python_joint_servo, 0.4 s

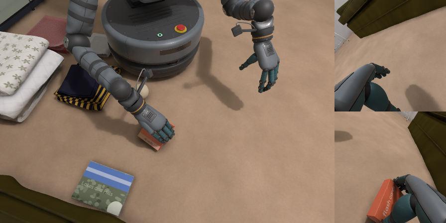R joints 8 34 -17 97 49 -58 -11, 431 -180 51, -7 12 -99, 88 47 0, 96, tips 15 -11 124, 21 108 123, 4 102 126, -13 103 122, -28 99 105. L joints 14 29 -14 117 20 -86 24, 450 200 156, 0 0 -100, -100 0 0, 96, tips 15 12 123, 21 -106 124, 4 -106 125, -13 -107 122, -28 -104 102. Torso joints 25. Camera 682 -290 650, -43 24 -87, 45 89 3
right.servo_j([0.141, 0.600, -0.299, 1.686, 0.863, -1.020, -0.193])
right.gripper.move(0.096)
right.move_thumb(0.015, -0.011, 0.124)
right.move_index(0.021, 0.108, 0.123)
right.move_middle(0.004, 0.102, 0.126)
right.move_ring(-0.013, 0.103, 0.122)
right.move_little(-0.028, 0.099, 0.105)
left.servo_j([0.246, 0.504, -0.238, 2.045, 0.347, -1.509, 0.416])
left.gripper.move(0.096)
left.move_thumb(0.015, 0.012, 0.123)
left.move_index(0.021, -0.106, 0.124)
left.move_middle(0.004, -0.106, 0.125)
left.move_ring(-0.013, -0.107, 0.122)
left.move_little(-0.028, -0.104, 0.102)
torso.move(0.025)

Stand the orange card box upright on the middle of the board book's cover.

right.servo_j([0.165, 0.590, -0.194, 1.566, 1.071, -1.039, -0.157])
right.gripper.move(0.086)
right.move_thumb(0.015, 0.012, 0.128)
right.move_index(0.021, 0.096, 0.127)
right.move_middle(0.004, 0.094, 0.126)
right.move_ring(-0.013, 0.099, 0.122)
